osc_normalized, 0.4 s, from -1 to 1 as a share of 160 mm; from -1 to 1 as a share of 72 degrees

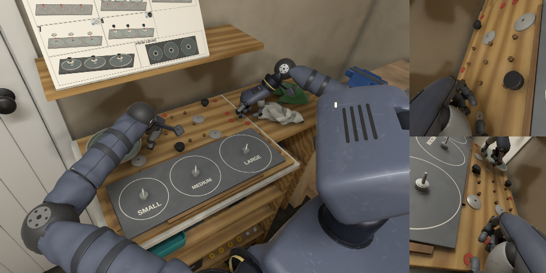R 556 -289 53, 1 0 -100, 36 93 1, 15, tips 17 26 107, 17 68 108, 7 43 74, -10 40 66, -22 39 59. L 611 80 55, 12 12 -99, -70 72 0, 14, tips 18 -26 106, 17 -68 108, 6 -44 74, -10 -40 66, -21 -39 59. Base. Camera 11 306 671, 59 -43 -68, -54 -84 5

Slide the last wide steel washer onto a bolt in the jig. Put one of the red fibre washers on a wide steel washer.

[0.030, -0.028, -0.007, -0.002, 0.005, -0.006, 0.69, 0.000, 0.000, 0.000, 0.000, 0.000, 0.000, 0.000, 0.000, 0.000, 0.000, 0.000, 0.000, 0.000, 0.000, 0.000, 0.187, 0.060, -0.017, 0.018, -0.016, 0.051, 0.70, 0.000, 0.000, 0.000, 0.000, 0.000, 0.000, 0.000, 0.000, 0.000, 0.000, 0.000, 0.000, 0.000, 0.000, 0.000, 0.000, 0.000, 0.000]
